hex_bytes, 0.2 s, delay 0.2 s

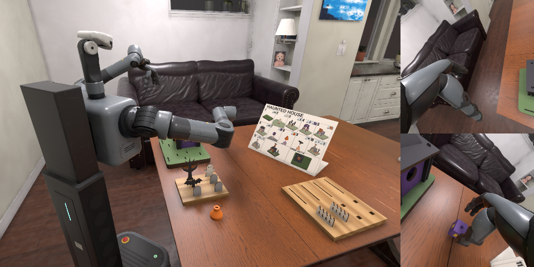R 142 591 1266, 0 100 5, -7 -5 100, 63, tips 17 7 124, 27 86 125, 6 86 125, -13 40 67. L -303 301 1390, 0 100 0, -46 0 -89, 96, tips 17 13 122, 29 -106 123, 6 -107 125, -18 -107 121. Base. Camera 673, 0 42 91, 100 -1 0

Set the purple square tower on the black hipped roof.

7F37D88507F27FF80E71C7FF83F8007FF7B98018007C17FF800800800800800800800800800000800800800800800800800800800800800800800800800
